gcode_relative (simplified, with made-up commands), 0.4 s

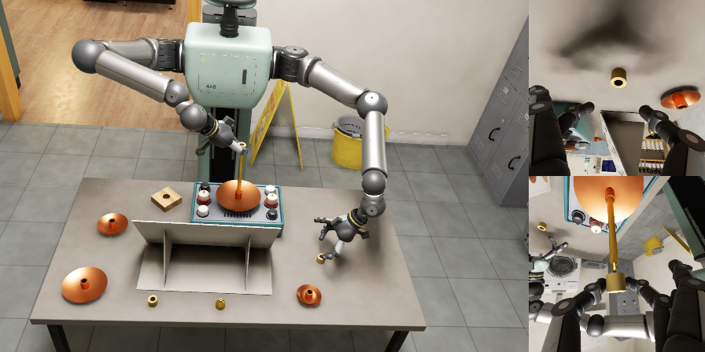R 412 54 325, -38 61 -69, -86 -51 2, 22, tips 0 -22 145, 23 79 144, 0 18 147, -23 88 141. L 606 344 73, 0 -51 -86, 100 0 0, 62, tips 0 41 139, 23 -98 133, 0 -39 141, -23 -102 129. Base. Camera 1627 -4 1245, -76 9 -65, 4 99 9

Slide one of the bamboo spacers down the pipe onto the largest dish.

T1 G91 G1 X-0.9 Y0.6 Z-10.2 A0.0 B0.0 C0.0 S6.5
T2 G91 G1 X0.0 Y0.0 Z0.0 A0.0 B0.0 C0.0 S62.8
